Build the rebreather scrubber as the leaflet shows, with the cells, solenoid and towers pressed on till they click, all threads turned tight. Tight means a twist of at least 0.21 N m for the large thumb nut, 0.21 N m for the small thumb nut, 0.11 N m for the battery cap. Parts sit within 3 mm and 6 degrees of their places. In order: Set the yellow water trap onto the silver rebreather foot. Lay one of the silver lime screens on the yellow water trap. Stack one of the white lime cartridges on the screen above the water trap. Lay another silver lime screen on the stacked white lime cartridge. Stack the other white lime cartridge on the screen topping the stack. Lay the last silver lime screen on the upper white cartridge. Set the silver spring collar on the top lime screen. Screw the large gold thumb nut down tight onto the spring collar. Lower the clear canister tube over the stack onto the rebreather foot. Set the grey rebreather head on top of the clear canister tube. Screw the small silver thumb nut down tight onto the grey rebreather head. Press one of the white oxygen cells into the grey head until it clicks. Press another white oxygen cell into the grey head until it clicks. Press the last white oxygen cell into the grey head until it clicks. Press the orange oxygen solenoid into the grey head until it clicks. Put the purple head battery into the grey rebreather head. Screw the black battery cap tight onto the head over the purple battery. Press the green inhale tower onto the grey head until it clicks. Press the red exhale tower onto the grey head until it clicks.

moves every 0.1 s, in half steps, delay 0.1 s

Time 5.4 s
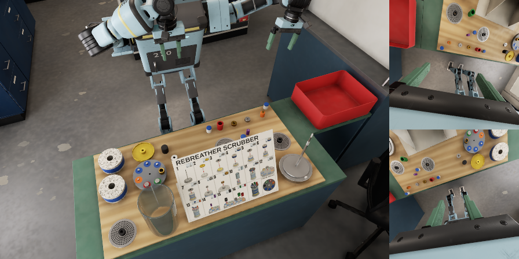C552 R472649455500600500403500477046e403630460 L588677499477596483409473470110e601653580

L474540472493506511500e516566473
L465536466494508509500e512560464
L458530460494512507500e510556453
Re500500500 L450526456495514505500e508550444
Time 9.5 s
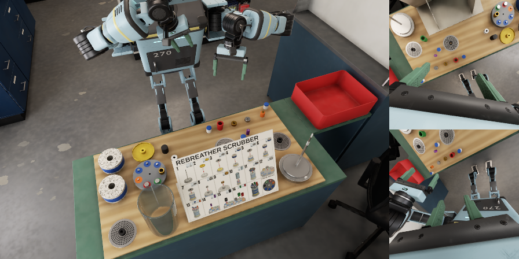C552 R487645471538586533408540501046e397633459 L529682464493597476405500530110e592656519

R536460539543518475500e482510496
R537448537547520474500e479514495
R534440532553524473500e477514495
R530432523557524476500e477516495
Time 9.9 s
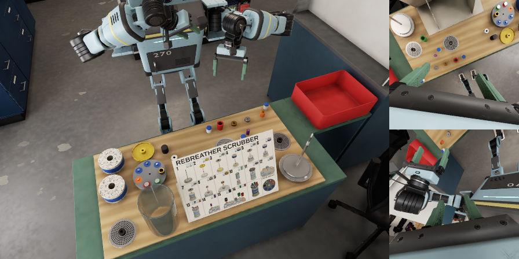C552 R495635478560561552420551531046e393635458 L529682464493597476405500530110e592656519

R526424514561526477500e479514495
R524418503564528479500e476514497
R519416488568528480500e476514497
R514414474574528482500e476514497
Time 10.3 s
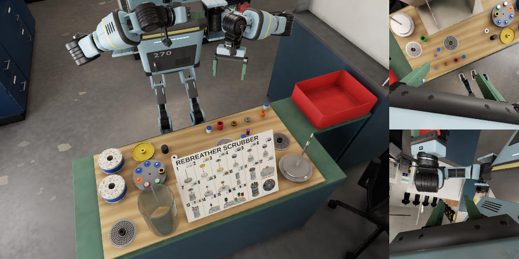C552 R499619480576528559435542564046e389637457 L529682464493597476405500530110e592656519

R510416457575528484500e476518497
R505424442579528487500e476520497
R500432428580528489500e474518498
R493444412584530492500e473514500
